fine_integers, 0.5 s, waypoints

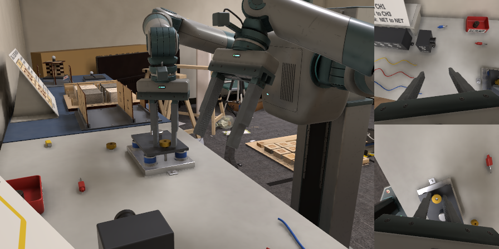R 591 136 72, 0 0 -100, 89 -47 0, 37. L 572 399 170, 45 15 -88, 30 -95 0, 80. Base. Camera 842 933 371, -35 -89 -29, -93 37 -1
59079,13618,7180,26885,16236,-16,3715,57220,39896,16960,-29402,-4566,-7332,7957,0,0,0

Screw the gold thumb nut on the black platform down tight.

59074,13600,7172,12322,28898,-38,3715,57224,39888,16958,-29399,-4566,-7331,7957,-3,1,4
